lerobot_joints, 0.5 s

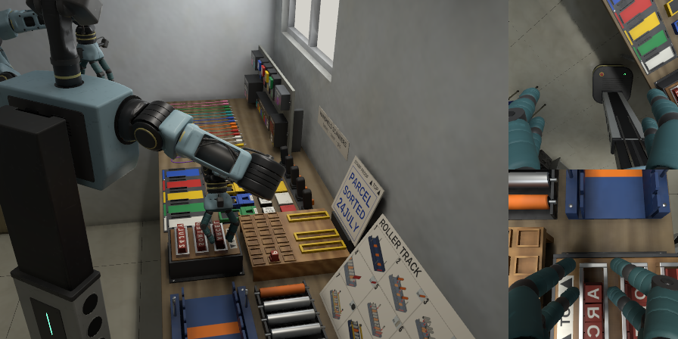R joints 15 73 -55 130 -119 99 110, 211 -324 53, -37 -26 -89, -58 81 0, 36, tips 19 -26 132, 19 26 131, -19 24 131, -19 -24 131. L joints 138 61 -109 123 -58 98 -29, 352 213 394, 0 0 -100, 0 -100 0, 112, tips 19 66 131, 19 -66 131, -19 -66 131, -19 66 131. Torso joints 819. Base. Camera -768 -871 911, 79 36 -49, 42 -91 2
{"right_j1.pos": 15.4, "right_j2.pos": 72.9, "right_j3.pos": -54.9, "right_j4.pos": 129.7, "right_j5.pos": -119.4, "right_j6.pos": 98.9, "right_j7.pos": 109.8, "right_grip.pos": 32, "right_thumb_x.pos": 18.5, "right_thumb_y.pos": -26.3, "right_thumb_z.pos": 131.7, "right_index_x.pos": 18.6, "right_index_y.pos": 26.1, "right_index_z.pos": 130.6, "right_middle_x.pos": -18.6, "right_middle_y.pos": 23.8, "right_middle_z.pos": 130.8, "right_ring_x.pos": -18.6, "right_ring_y.pos": -24.2, "right_ring_z.pos": 130.9, "left_j1.pos": 138.3, "left_j2.pos": 60.7, "left_j3.pos": -109.0, "left_j4.pos": 122.9, "left_j5.pos": -58.0, "left_j6.pos": 97.9, "left_j7.pos": -29.5, "left_grip.pos": 100, "left_thumb_x.pos": 18.6, "left_thumb_y.pos": 66.1, "left_thumb_z.pos": 131.0, "left_index_x.pos": 18.6, "left_index_y.pos": -66.1, "left_index_z.pos": 131.0, "left_middle_x.pos": -18.6, "left_middle_y.pos": -66.1, "left_middle_z.pos": 131.0, "left_ring_x.pos": -18.6, "left_ring_y.pos": 66.1, "left_ring_z.pos": 131.0, "t1.pos": 818.9, "forward.pos": 0.0, "left.pos": 0.0, "turn_left.pos": 0.0}

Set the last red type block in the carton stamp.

{"right_j1.pos": 14.9, "right_j2.pos": 88.1, "right_j3.pos": -51.3, "right_j4.pos": 127.4, "right_j5.pos": -111.3, "right_j6.pos": 89.8, "right_j7.pos": 98.2, "right_grip.pos": 29, "right_thumb_x.pos": 18.5, "right_thumb_y.pos": -24.3, "right_thumb_z.pos": 130.5, "right_index_x.pos": 18.6, "right_index_y.pos": 24.0, "right_index_z.pos": 130.6, "right_middle_x.pos": -18.6, "right_middle_y.pos": 23.2, "right_middle_z.pos": 130.6, "right_ring_x.pos": -18.6, "right_ring_y.pos": -23.4, "right_ring_z.pos": 131.0, "left_j1.pos": 138.3, "left_j2.pos": 60.7, "left_j3.pos": -109.0, "left_j4.pos": 122.9, "left_j5.pos": -58.0, "left_j6.pos": 97.9, "left_j7.pos": -29.4, "left_grip.pos": 100, "left_thumb_x.pos": 18.6, "left_thumb_y.pos": 66.1, "left_thumb_z.pos": 131.0, "left_index_x.pos": 18.6, "left_index_y.pos": -66.1, "left_index_z.pos": 131.0, "left_middle_x.pos": -18.6, "left_middle_y.pos": -66.1, "left_middle_z.pos": 131.0, "left_ring_x.pos": -18.6, "left_ring_y.pos": 66.1, "left_ring_z.pos": 131.0, "t1.pos": 818.9, "forward.pos": 0.0, "left.pos": 0.0, "turn_left.pos": 0.0}
